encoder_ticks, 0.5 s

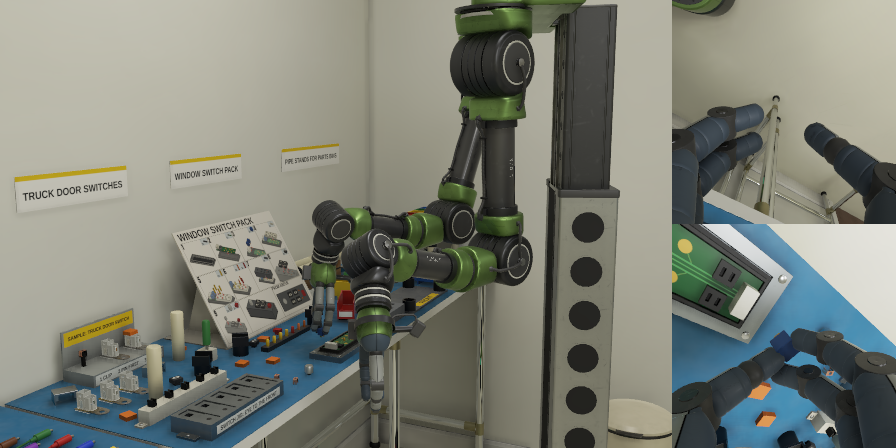R joints -45 13 89 -21 -100 -71, 441 132 69, 0 39 -92, -41 84 36, 0, tips 0 -8 142, 12 13 147, -12 -4 141. L joints 48 -11 115 -32 -80 -127, 271 521 73, 0 0 -100, -22 98 0, 29, tips 0 24 145, 12 -23 146, -12 -23 146. Torso joints 668. Base. Camera 125 1670 545, 17 -97 -16, -98 -17 -1
1542,2195,3065,1806,906,1245,0,0,-8,142,12,13,147,-12,-4,141,2599,1926,3362,1686,1133,603,29,0,24,145,12,-23,146,-12,-23,146,668,0,0,2048

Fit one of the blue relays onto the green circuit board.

1592,2109,3170,1868,981,1025,0,0,10,133,12,-16,131,-12,-14,135,2599,1927,3361,1685,1133,603,29,0,24,145,12,-23,146,-12,-23,146,668,0,0,2048
